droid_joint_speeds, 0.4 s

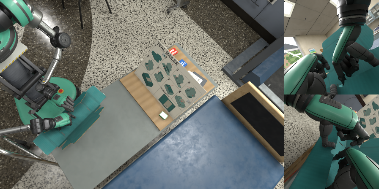R joints 56 42 -67 94 75 -51 -39, 506 -80 15, 14 -4 -99, 22 98 -1, 62, tips 14 -5 125, 12 100 125, 6 44 66, -10 41 59, -21 41 53. L joints 33 21 -76 99 -60 -76 97, 502 -13 57, 79 0 -62, -61 -8 -78, 25, tips 16 -20 105, 16 -76 108, 6 -43 74, -10 -40 66, -22 -39 59. Torso joints 238. Base. Camera 912 -121 1141, -11 37 -92, 84 53 12

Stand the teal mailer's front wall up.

[0.00, 0.01, 0.00, 0.01, -0.01, 0.00, 0.01, 0.39, 0.000, -0.001, -0.001, -0.001, -0.001, 0.000, 0.000, 0.000, 0.007, 0.000, -0.003, 0.006, 0.000, -0.001, 0.005, -0.07, 0.12, 0.00, 0.39, 0.17, -0.14, -0.24, 0.71, 0.000, 0.004, 0.003, 0.000, 0.000, 0.000, 0.000, 0.000, 0.000, 0.000, 0.000, 0.000, 0.000, 0.000, 0.000, 0.001, 0.000, 0.000, 0.000]
